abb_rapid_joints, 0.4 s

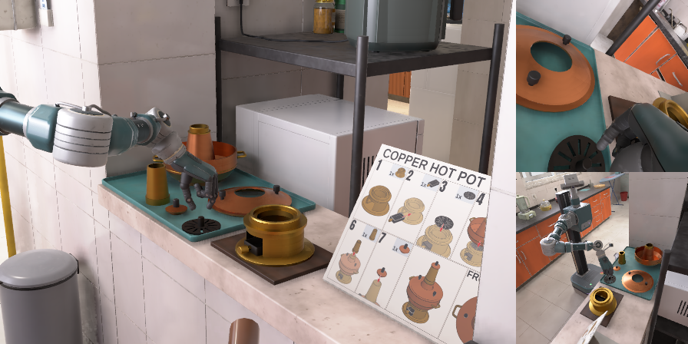R joints 81 64 -95 113 43 -72 83, 546 -270 66, 0 -1 -100, 91 -41 1, 13, tips 15 27 124, 15 66 125, 7 44 74, -10 40 66, -21 39 59. Torso joints 528. Base. Camera -86 -1619 629, 48 82 -31, 86 -50 0
MoveAbsJ [81.3,64.4,-94.9,113.0,43.5,-72.1,82.9], vmax, fine, tool0;
g_MoveTo 12.6;
Set_thumb [15.2,27.3,123.9];
Set_index [15.5,66.3,125.1];
Set_middle [6.5,43.6,74.1];
Set_ring [-9.6,40.0,65.9];
Set_little [-21.1,38.8,59.5];
Set_torso [527.8];
Set_base [0.0,0.0,0.0];

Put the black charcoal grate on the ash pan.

MoveAbsJ [79.2,63.4,-97.9,111.2,39.9,-68.7,85.7], vmax, fine, tool0;
g_MoveTo 13.7;
Set_thumb [15.3,26.5,123.9];
Set_index [15.6,66.9,125.0];
Set_middle [6.4,43.8,74.2];
Set_ring [-9.5,40.1,66.0];
Set_little [-21.0,39.0,59.9];
